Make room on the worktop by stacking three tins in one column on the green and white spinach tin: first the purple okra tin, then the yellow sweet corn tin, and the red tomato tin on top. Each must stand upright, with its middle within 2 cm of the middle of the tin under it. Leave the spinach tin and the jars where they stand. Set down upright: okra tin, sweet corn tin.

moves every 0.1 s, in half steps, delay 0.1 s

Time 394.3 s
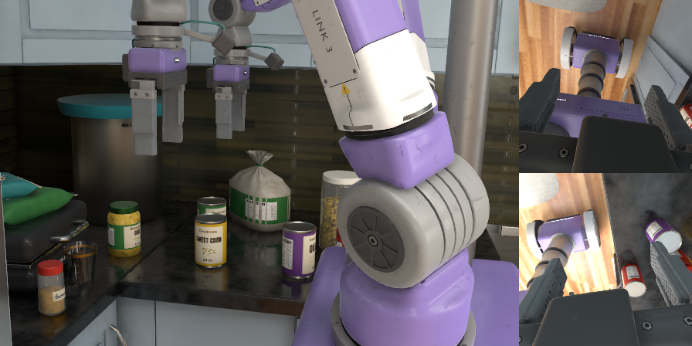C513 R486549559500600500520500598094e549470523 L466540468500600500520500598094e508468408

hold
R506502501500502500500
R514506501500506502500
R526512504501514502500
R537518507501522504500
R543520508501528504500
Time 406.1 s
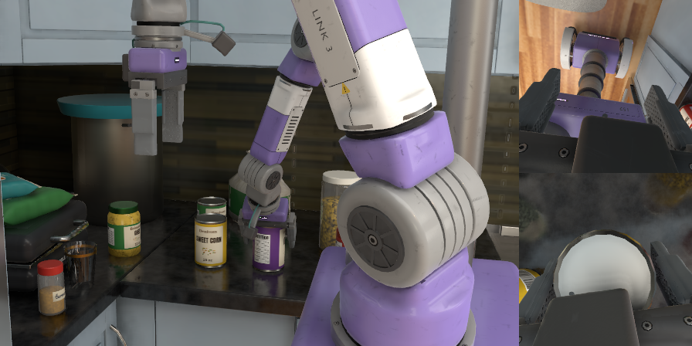C513 R507618603511582557598500481089e529502554 L466540468500600500520500598094e508468408

hold
hold
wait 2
R500488500
R500474502
R496450509500496500500
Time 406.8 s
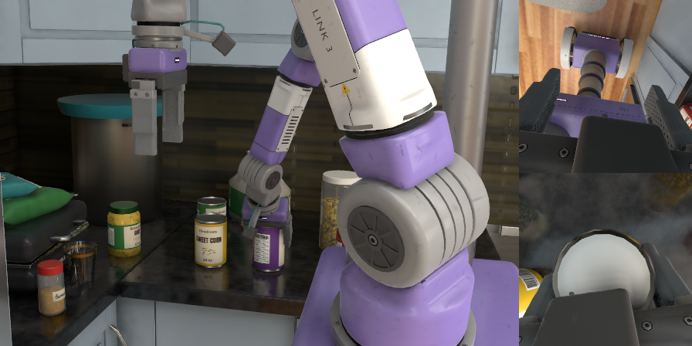C513 R507617603511582556598500481077e529500553 L466540468500600500520500598094e508468408

R488428516500494500500
R479416530500490500500
R469416544500486500500
R462422555500484500500
R455430559502484500500
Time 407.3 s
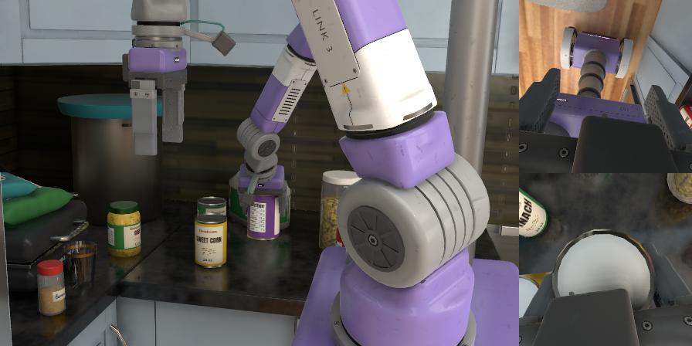C513 R502597611506582557599500490077e534490547 L466540468500600500520500598094e508468408

R453442559502484500500
R452452554500484500500
R454466545500486500500
R463480534500490500500
R474488523502494500500
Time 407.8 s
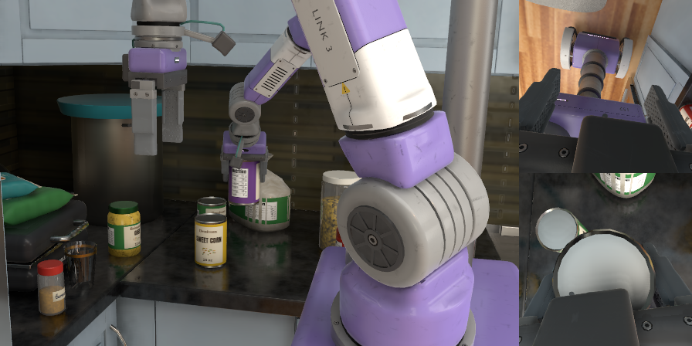C513 R490585626498582557600500503077e534494550 L466540468500600500520500598094e508468408

R483492512502496500500
R493494504
hold
hold
R492496506500498500500
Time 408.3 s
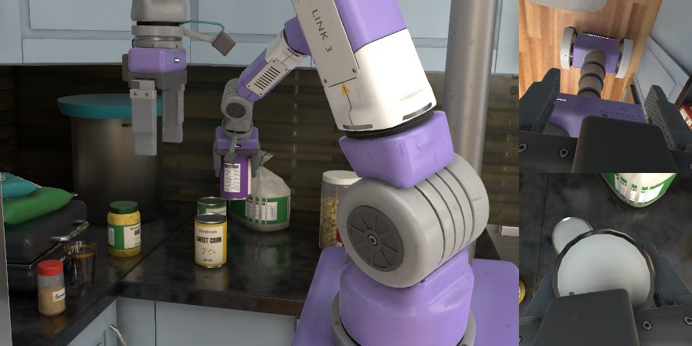C513 R486584629497582557600500506077e533495550 L466540468500600500520500598094e508468408

R480492516500496500500
R464492531500492500500
R451494542500492500500
R448500545500492500500
R453506542502492500500
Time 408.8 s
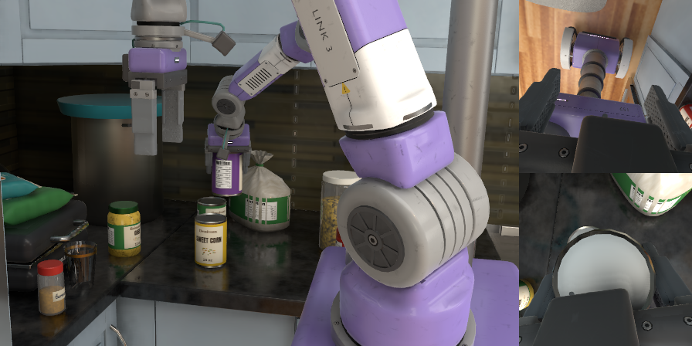C513 R478583636494582557599500511077e528505555 L466540468500600500520500598094e508468408

R465514537
R477520529
R485522519
R493520511
R497514503
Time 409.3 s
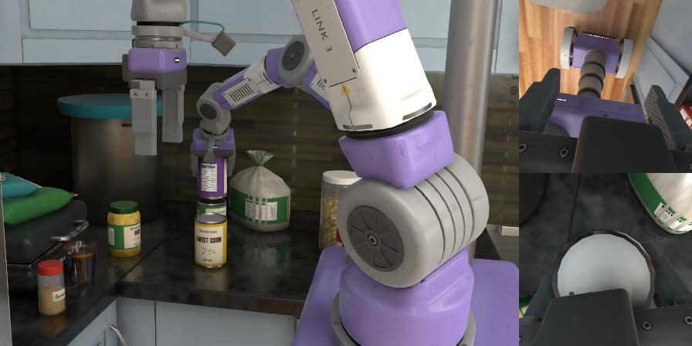C513 R470589645492582557599500514077e523517559 L466540468500600500520500598094e508468408

R500508500
hold
hold
hold
R500502500500500500517
hold
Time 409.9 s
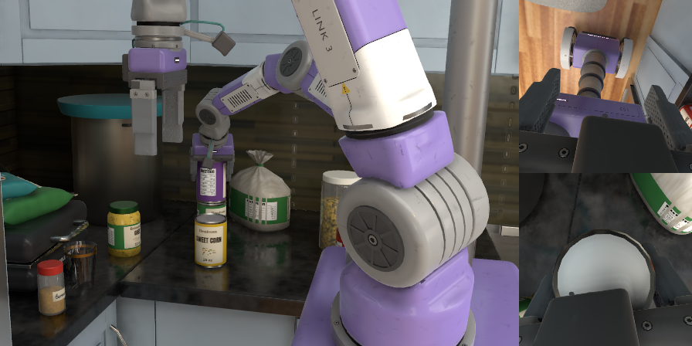C513 R470591645492582557599500514077e523518559 L466540468500600500520500598094e508468408

hold
hold
hold
hold
hold
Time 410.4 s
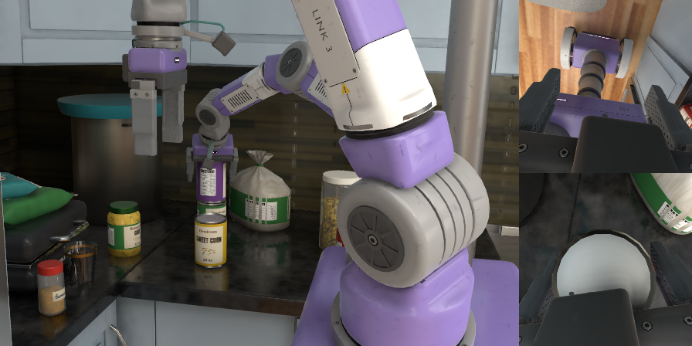C513 R470591645492582557599500514094e522518559 L466540468500600500520500598094e508468408

hold
R502492492
R504480484e513476497
R503462470
R505452452
R506454432500502500500
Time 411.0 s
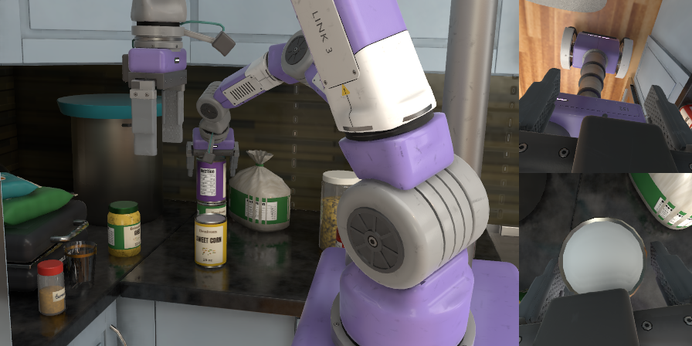C513 R471583638492581557599500514094e526508556 L466540468500600500520500598094e508468408

R506466415500504498500
R506480407502506499500
R507492403504508501500
R505502400504508501500e505454462
R505510402504508499500
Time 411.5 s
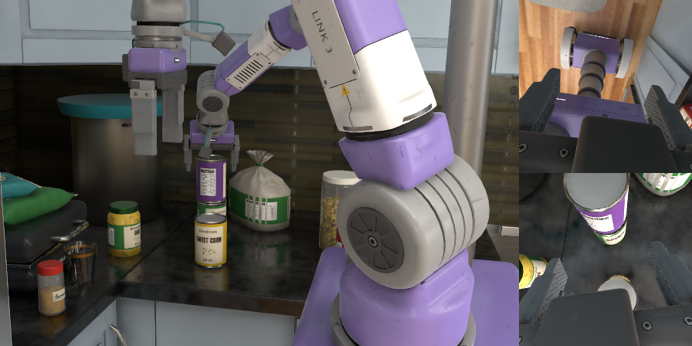C513 R472579613494580560600501509094e528490544 L466540468500600500520500598094e508468408

R504522406504508499500
R503536410504506499500
R503548429502506499500
R502558449502506500500
R500558473502504500500
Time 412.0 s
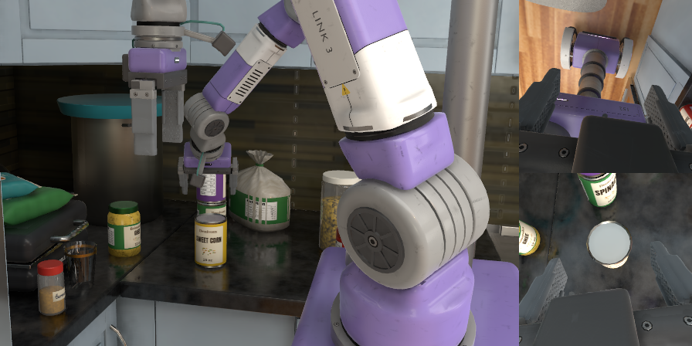C513 R473589591498577563600500503094e523489540 L466540468500600500520500598094e508468408

R500550492
R500536500500502500500
R501522504
hold
hold
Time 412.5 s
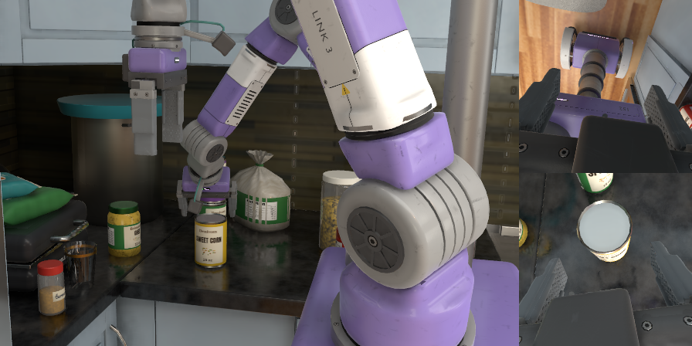C513 R473598591499577564600500501094e518494541 L466540468500600500520500598094e508468408

hold
hold
R500510508
R500522518
R500538535
R500552545
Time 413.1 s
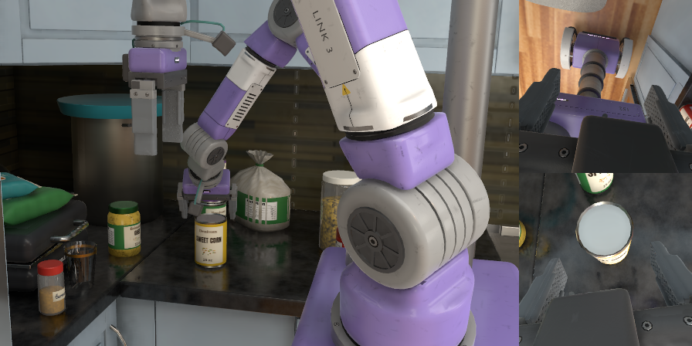C513 R473601594499577564600500501094e517497544 L466540468500600500520500598094e508468408

R499558547
R502556546502500500500
R499544539
R499534531
R499522520
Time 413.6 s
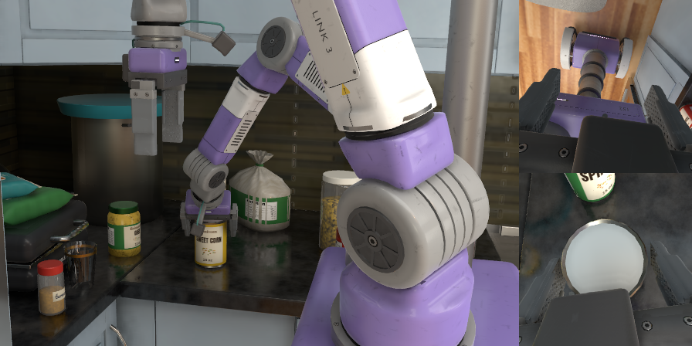C513 R473615606499576564600500501094e512510549 L466540468500600500520500598094e508468408

R502514511
R499506504
hold
R500500500
R500500500500500500463
hold
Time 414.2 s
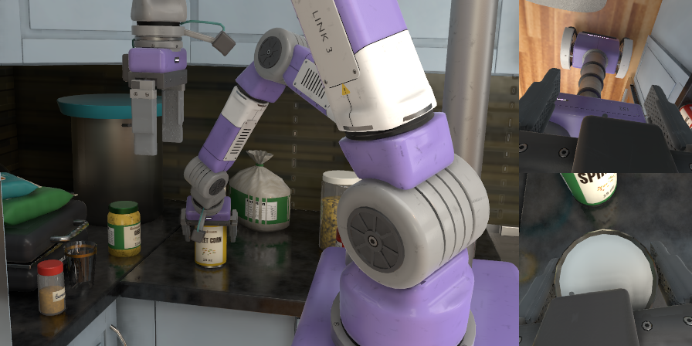C513 R473618608499576565600500501094e512512550 L466540468500600500520500598094e508468408

hold
hold
hold
hold
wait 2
R498488500
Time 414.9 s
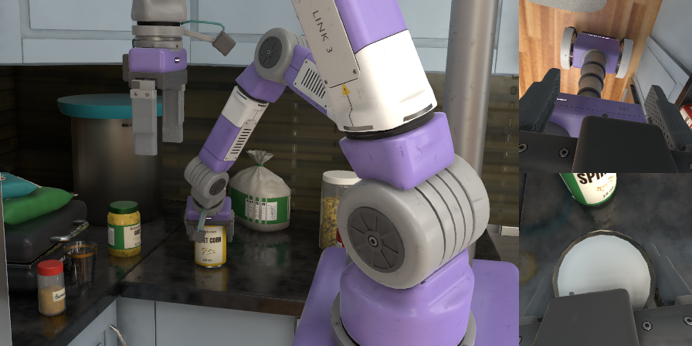C513 R473618608499576565600500501078e512512550 L466540468500600500520500598094e508468408

R498472500e515480499
R500444502
R503420503500498500500
R501402506500496500500
R500396510500496500500
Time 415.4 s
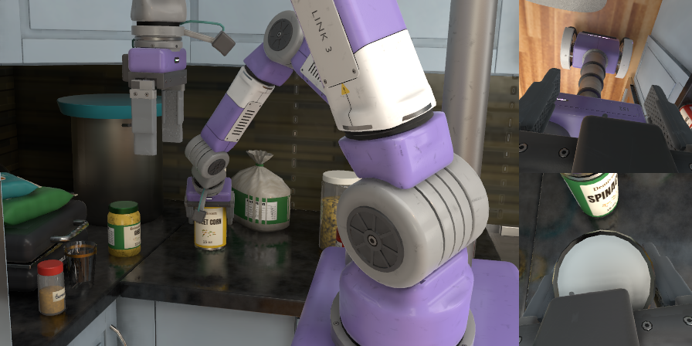C513 R473602609498577564600500503078e518501548 L466540468500600500520500598094e508468408

R499394512500496500500
R499396514500494500500
R500396518500494500500
R501398523502494500500
R497404528502494500500
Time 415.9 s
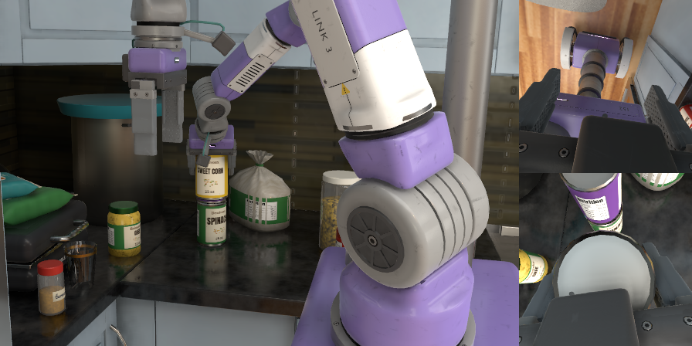C513 R473573613495577564600500508078e529488542 L466540468500600500520500598094e508468408

R498414533500496500500
R498434534500496500500
R497452532
R498470524
R498482516
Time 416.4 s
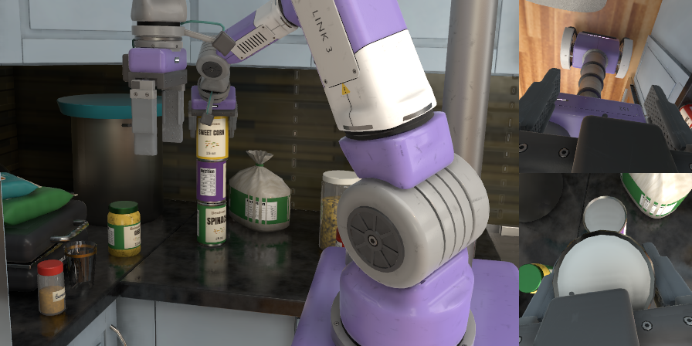C513 R472557622493577564599500511078e532486541 L466540468500600500520500598094e508468408

R498492508500498500500
hold
hold
hold
R500492508
R499486522
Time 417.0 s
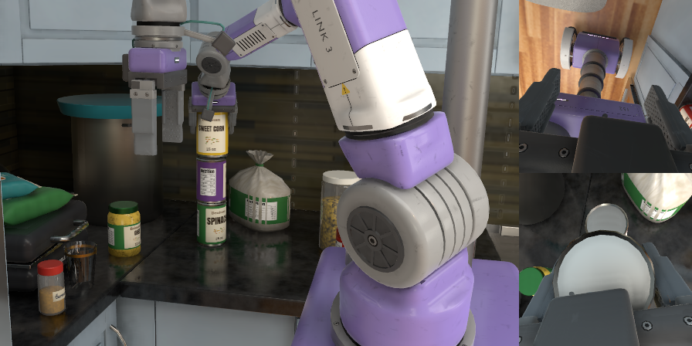C513 R472557623492577564599500512078e532487542 L466540468500600500520500598094e508468408

R498486545500498500500
R495490563
R495500565500498500500e487548536
R494510558502498500500
R495516548
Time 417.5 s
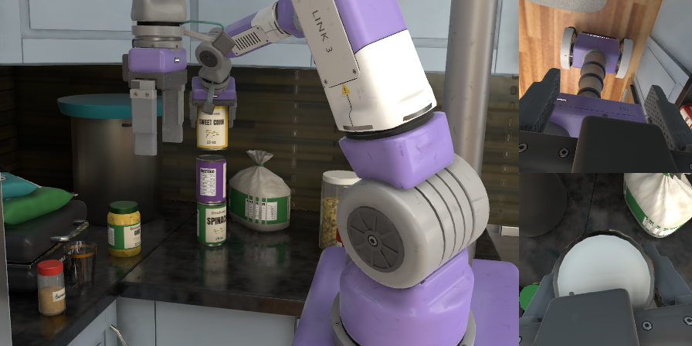C513 R471556638492577563599500513078e528497550 L466540468500600500520500598094e508468408

R496518536
R497520522
R499522512
R501516504
R500508500
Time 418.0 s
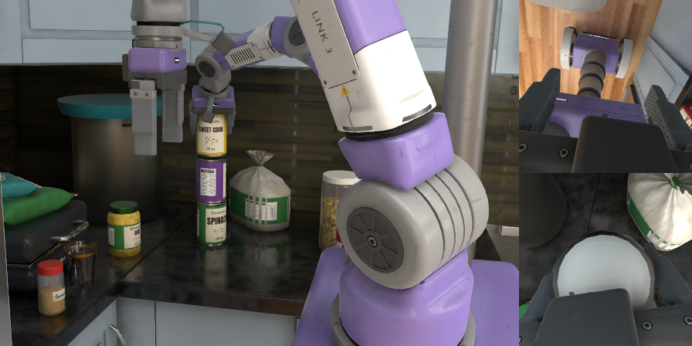C513 R470562645491577564599500514078e526504554 L466540468500600500520500598094e508468408

hold
hold
hold
R500502500500500500516
hold
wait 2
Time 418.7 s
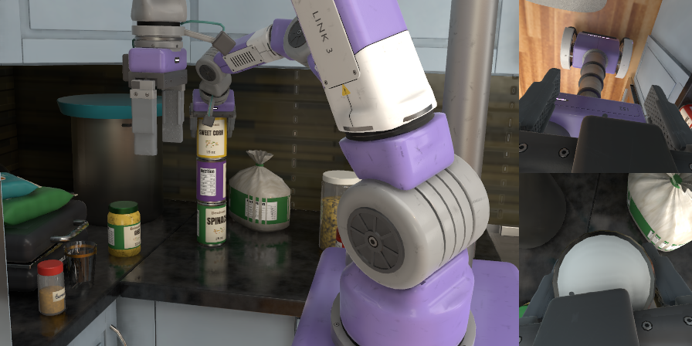C513 R470563645491576564599500514086e525505554 L466540468500600500520500598094e508468408

hold
hold
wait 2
R502490492
R503480480
R509468463
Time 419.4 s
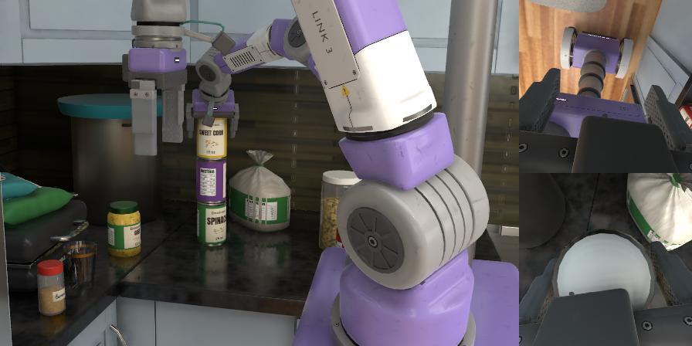C513 R470562644491576564599500514094e526502552 L466540468500600500520500598094e508468408

R515466446500502500500
R527478428500512500500
R538498417502524500500
R543514414502532499500
R544522418502536499500
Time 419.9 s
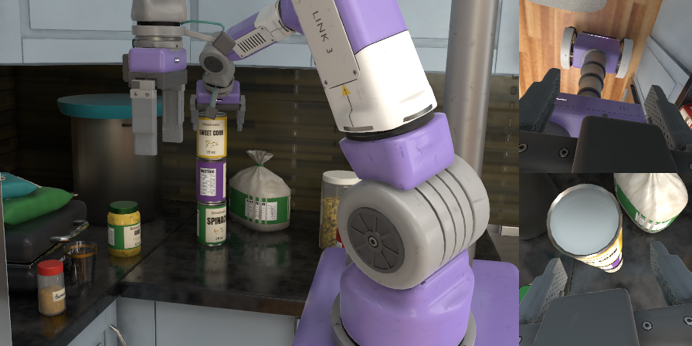C513 R477557626499575566600500502094e532486541 L466540468500600500520500598094e508468408

R544524426504536499500
R545526433504538499500e501486486
R543526438504538499500
R544526443502538499500
R545528447503536497500
